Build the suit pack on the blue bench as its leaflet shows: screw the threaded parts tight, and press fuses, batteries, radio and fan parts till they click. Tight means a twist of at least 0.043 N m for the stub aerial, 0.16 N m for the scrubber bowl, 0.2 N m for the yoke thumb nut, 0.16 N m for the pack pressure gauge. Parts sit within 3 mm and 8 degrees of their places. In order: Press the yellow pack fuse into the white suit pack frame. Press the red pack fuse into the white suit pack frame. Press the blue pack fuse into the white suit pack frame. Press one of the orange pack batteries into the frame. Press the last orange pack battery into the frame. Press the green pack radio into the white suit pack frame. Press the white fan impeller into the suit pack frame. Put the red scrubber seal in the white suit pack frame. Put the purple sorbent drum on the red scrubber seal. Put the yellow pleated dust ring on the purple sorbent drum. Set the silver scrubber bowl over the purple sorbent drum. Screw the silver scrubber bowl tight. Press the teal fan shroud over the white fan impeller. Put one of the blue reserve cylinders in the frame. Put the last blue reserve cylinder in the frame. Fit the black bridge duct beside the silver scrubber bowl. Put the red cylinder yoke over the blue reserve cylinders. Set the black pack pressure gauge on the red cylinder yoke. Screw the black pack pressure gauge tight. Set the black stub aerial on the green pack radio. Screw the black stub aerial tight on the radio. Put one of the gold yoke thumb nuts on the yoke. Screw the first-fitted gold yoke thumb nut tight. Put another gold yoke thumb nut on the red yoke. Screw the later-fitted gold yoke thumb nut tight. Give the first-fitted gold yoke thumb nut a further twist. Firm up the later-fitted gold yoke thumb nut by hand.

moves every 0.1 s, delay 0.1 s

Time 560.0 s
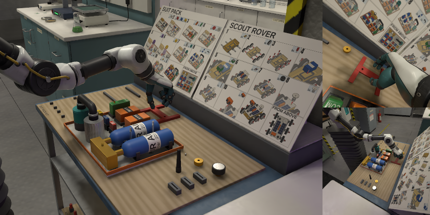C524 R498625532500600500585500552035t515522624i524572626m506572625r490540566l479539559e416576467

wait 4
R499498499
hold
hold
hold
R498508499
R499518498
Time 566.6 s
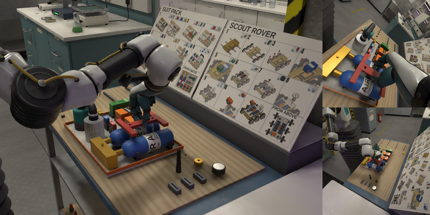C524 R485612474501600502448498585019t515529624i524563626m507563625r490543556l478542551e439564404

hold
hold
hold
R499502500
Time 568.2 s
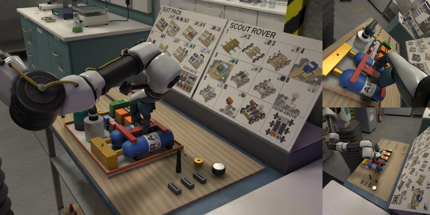C524 R485617474501600502448498585022t515527624i524564626m507564626r490543556l478542551e437567406

Rt500496500r500497503l500500503
Rt500499500i500503500m500503500r500498506l500499503
Rr500499504l501498506
R499496500
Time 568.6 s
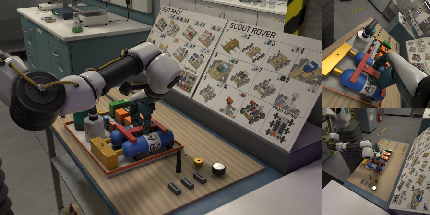C524 R485617474501600502448498585033t515523624i524571626m507570626r490540560l478541554e437567406

R499494500r500500502l500500503
R499488500r500500502l500500502
R498482501i500499499r500500502
R499483501r500500502
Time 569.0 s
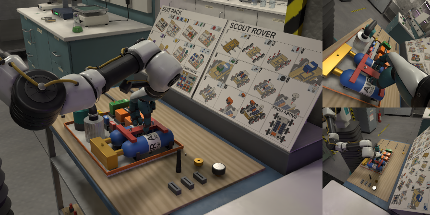C524 R485615474501600502448498585032t515523624i524570626m507570626r490540563l478540558e438566405

R499490500r500500502
Rr500500502
hold
hold
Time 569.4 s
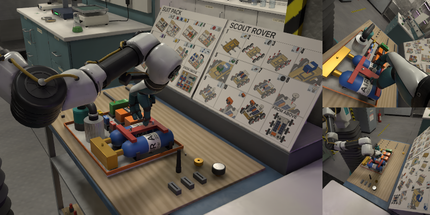C524 R485611474501600502448498585032t515523624i524569625m507570626r490540565l478539559e439564404

hold
hold
R499499501
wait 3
R515491489500506500500t500492500i500508500m500507500
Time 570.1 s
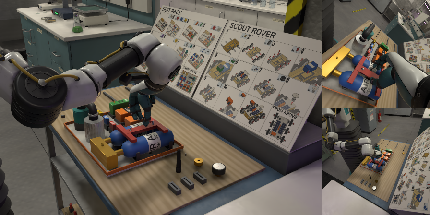C524 R485611475501600502448498585032t515523624i524569625m507570626r490540566l478539559e439564404

R532485477500513500500
R543487470500518500500m500506500
R544495469500521500500t500498500
R544498470500526500500
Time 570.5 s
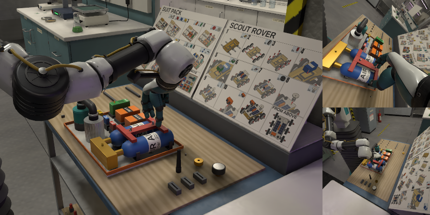C524 R499607465500600502466498594046t515516624i524577625m507577626r490540566l478539559e443555400

R541498472499530500500
R535498475499533500500
R530498478499534500500
R526498481500533499500
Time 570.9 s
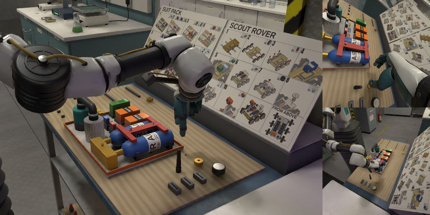C524 R515607455500600501504499600047t515516624i524577625m507578626r490540566l478539559e444552397

R524498483500533499500
R523498484499534500500
R523499485499534500500
R521502486500533499500
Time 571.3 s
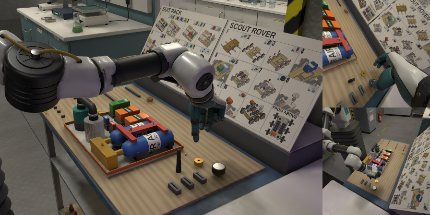C524 R527607446500600501551500586047t515516624i524577625m507578626r490540566l478539559e443549392

R519506487500533499500
R515515489499531500500
R511524493499528500500
R505528498500522499500
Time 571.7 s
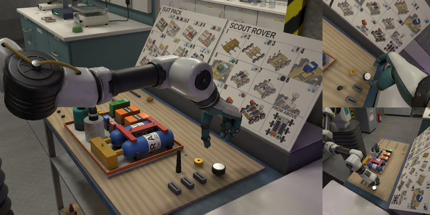C524 R536611440500600500585500553047t515516624i524577625m507578626r490540566l478539559e441555395

R500527501500515499500
R498518501499508499500
R498508501
R498502501
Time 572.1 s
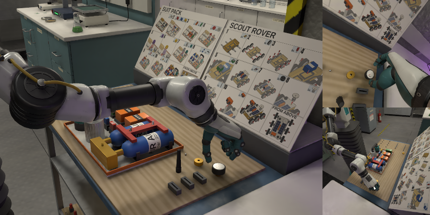C524 R537622440500600500595500531047t515516624i524577625m507578626r490540566l478539559e439564404

R498500501500500500500
hold
hold
hold
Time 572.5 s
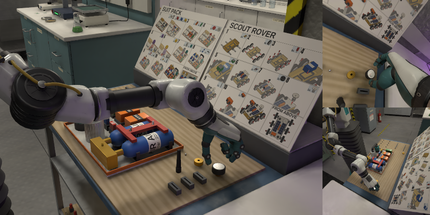C524 R537623440500600500595500531047t515516624i524577625m507578626r490540566l478539559e438565405

hold
R498497500
hold
R498498500
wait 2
R498507501
R498516501
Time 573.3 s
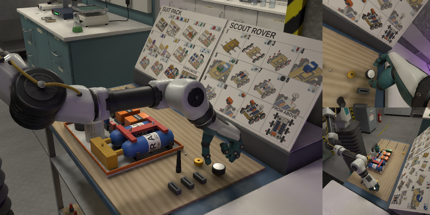C524 R537623440500600500595500531047t515516624i524577625m507578626r490540566l478539559e438565404

R498517502
R498512501
R499505500
hold
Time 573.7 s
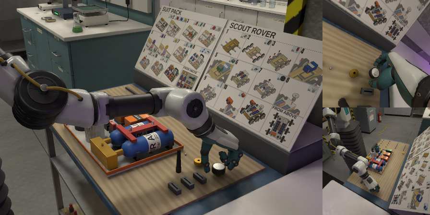C524 R537630440500600500595500531047t515516624i524577625m507578626r490540566l478539559e438567409

R498498500
hold
Rt500506500i500495500m500494500
hold
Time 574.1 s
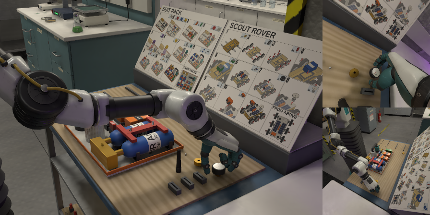C524 R537630440500600500595500531047t515516624i524577625m507578626r490540566l478539559e438567409

Rt500506500m500494500
Rt500505500i500496500m500494500
Rt500504500i500496501m500494500
Rt500504500i500496501m500497500
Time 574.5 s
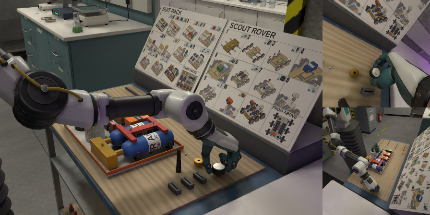C524 R537630440500600500595500531034t515522625i524572625m507571626r490540566l478539559e438567409

Rt500499500i500495500m500500499
Ri500493499
Rt500506499i499496499m500495499
Rt501516496i499494498m500492498r500500498l501500498
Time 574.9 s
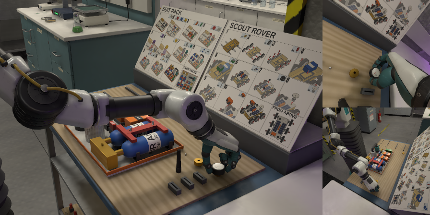C524 R537630440500600500595500531032t515522625i525568626m507570625r490540566l478539559e438567409

R498497500r500500497
R498493500t501517496i499493498m499493497l501501497
R499487500t501517496i498492498m499491497r500500497
R499474500r500500497l500500498
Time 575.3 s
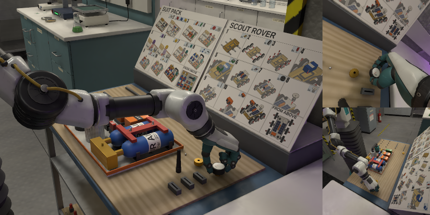C524 R537629440500600500595500531029t515524624i524567625m506568625r490540563l479540556e438567408

R499464500t501517496i499491498r500500497l500500498
R498473500t501519495m500491497r500500497l500500498
Rt501520495i499490498m500490497l500501498
Rr500501497l500501498
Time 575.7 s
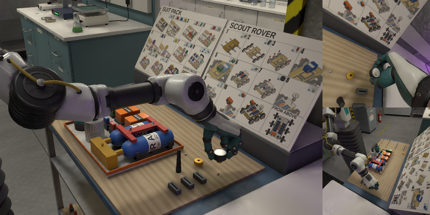C524 R537619440500600500595500531028t515524624i524567625m506568625r490540560l479540554e439563402

Rt502521494i498490497l500501498
Rm500489496l500501498
Rt502522494r499501499
Ri498489497 B497502497
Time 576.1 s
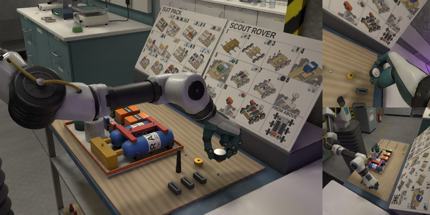C524 R537619440500600500595500531028t515524624i524567625m506568626r491541557l478542551e439563402

Rt502523494r499501499 B487507490
Rr500502499 B473515480
B462522471
Ri499489497m499488495 B454527465
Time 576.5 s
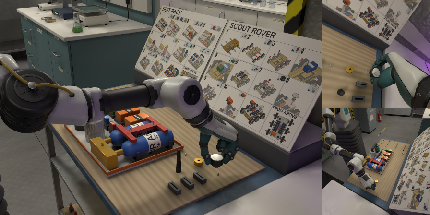C524 R530620429499600500596501527028t515524625i524567626m506568626r490543556l478542551e425563391

R494494498 B450529462
B453527464
B460523469
B472516478
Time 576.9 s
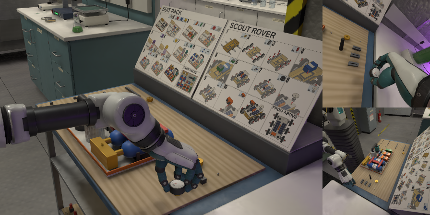C524 R502618399501600500599499517028t515524625i524567626m505568625r490543556l478542551e398563375

B486508489
hold
hold
hold
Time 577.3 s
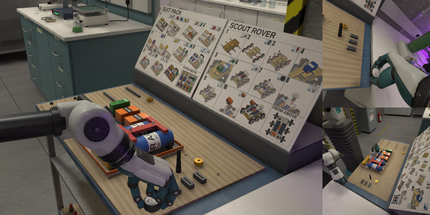C524 R496619393500600500599500514028t515524625i524567626m505568625r490543556l478542551e393564374

hold
hold
hold
hold
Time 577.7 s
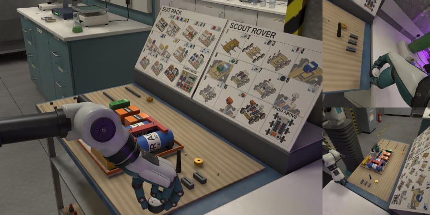C524 R496619392500600500599500514028t515524625i524567626m505568625r490543556l478542551e392563372

hold
hold
R491496515500486500500
R482494529500473500500
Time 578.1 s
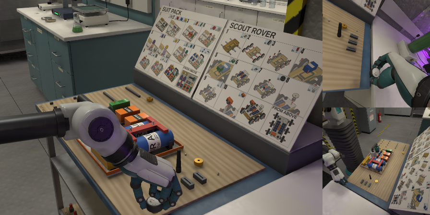C524 R496619393500600500599500515028t515524625i524567626m505568625r490543556l478542551e392563371

R478492535500467500500
R478492535500466500500
R479493535500466500500
R479493535500466501500
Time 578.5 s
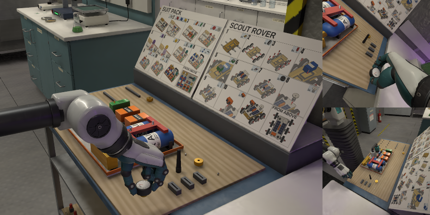C524 R487617407500600499580500560028t515524625i524567626m505568625r490543556l478542551e392561369

R480493535501467501500
R479493535501467500500
R479493536500466500500
R479492535500466501500
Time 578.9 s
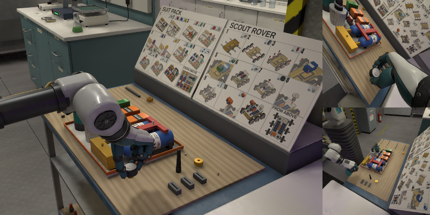C524 R480615420500600500549500587028t515524625i524567626m505568625r490543556l478542551e394561373

R479492536500466501500t501522493
R479493536500467501500
R479493536500467500500
R479493534500467500500
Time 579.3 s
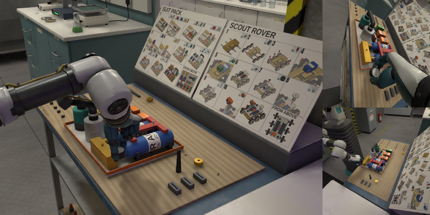C524 R471613435500600499501501600028t515524624i524567626m505568625r490543556l478542551e398564387

R479493534500467501500
R479494534500467501500
R481498532500469500500
R483503527499472500500
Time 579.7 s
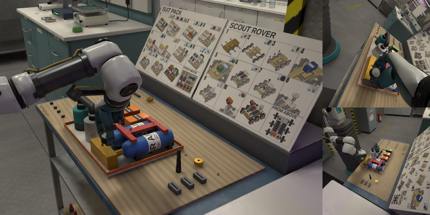C524 R463611449500600500454500589028t515524624i524567626m505568625r490543556l478542551e402565406

R489504515499483500500
R494502505
R498501499
hold
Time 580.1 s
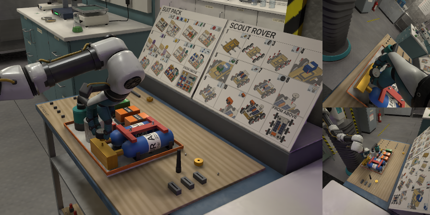C524 R459613457500600499432501573028t515524624i524567626m505568625r490543556l478542551e403563418

R499498500500500500500
hold
hold
hold
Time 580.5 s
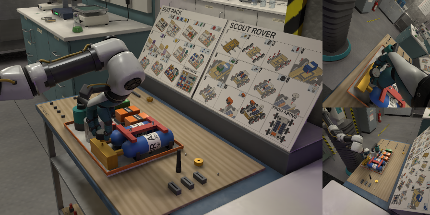C524 R459613457500600499432501573028t515524624i524567626m505568625r490543556l478542551e403562419

hold
hold
R498498499
R497498498
hold
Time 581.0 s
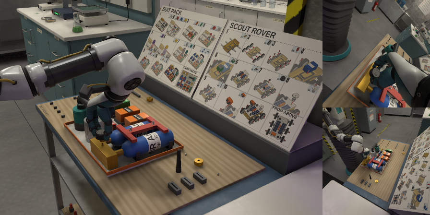C524 R459613457500600499432501573028t515524624i524567626m505568625r490543556l478542551e403563419

hold
hold
R498499500
R498501500
R498502500501500499500
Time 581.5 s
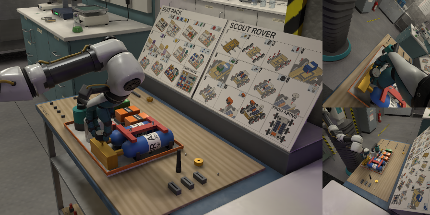C524 R458614456500600499432501573028t515524624i524567626m505568625r490543556l478542551e402563418

R498501500
R498502500
R498503500t500522494i498489497m501488495
hold
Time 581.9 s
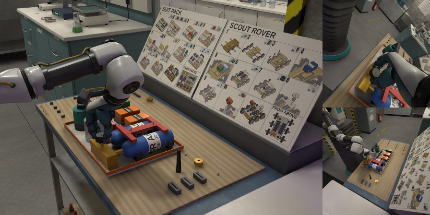C524 R458616456501600500432500573028t515524624i524567626m506568625r490543556l478542551e402564418

hold
hold
R498499500
R498500500
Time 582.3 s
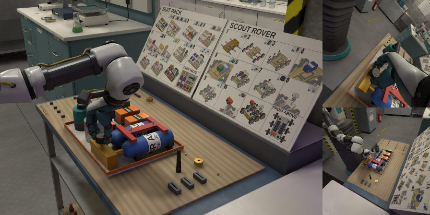C524 R458616456501600500432500573028t514524624i524567625m507568625r490543556l478542551e402564418

hold
R499498499
Rt503523494
hold
R499498499499503500500
R499498499499519500500t503521494i498490497
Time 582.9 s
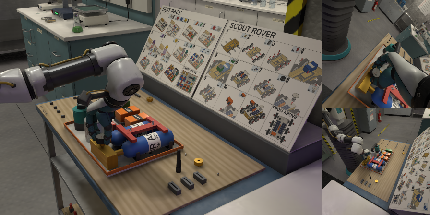C524 R458617457501600500432500573028t514524624i524567625m507568625r490543556l478542551e402564418

R499499499500535499500
R498498499500545499500
R498498499500549500500
R498498500501551500500
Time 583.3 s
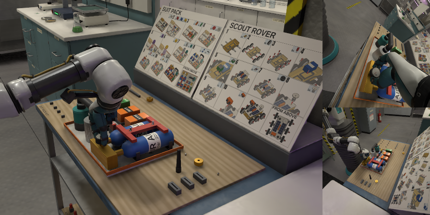C524 R458617457501600498468502595028t514525624i524567625m507569625r490543556l478542551e396572405

R498498500501550500500
R498498500500550499500t504520494m499487495
R498498501500551499500
R498498501500553499500
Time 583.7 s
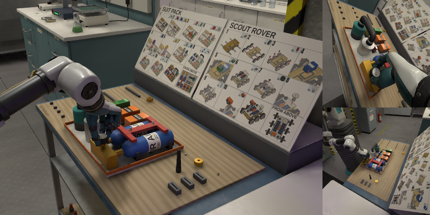C524 R458617457499600499540501592028t514525624i524568625m507569625r490543556l478542551e384580393

R498498500500553500500
R498498500500554500500
R499498501499555500500
R499498501499555499500
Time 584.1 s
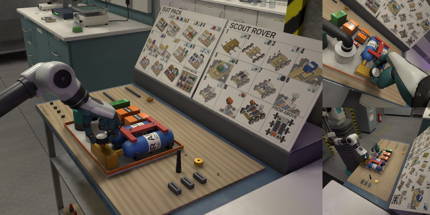C524 R458617457499600500596501528028t516525624i524568626m507568625r490543556l478542551e370590410

R498498500499555499500
R499498500499555500500
R499498500499555500500
R499498500499554500500
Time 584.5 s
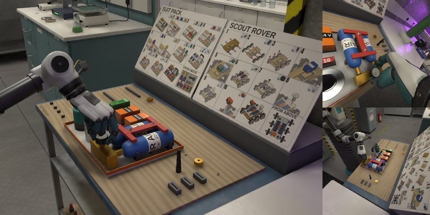C524 R459617457499600501592502460028t516524624i524567625m507568625r490543556l478542551e370588425

R499498500499554500500
R499497500499548500500
R498497500499529500500
hold
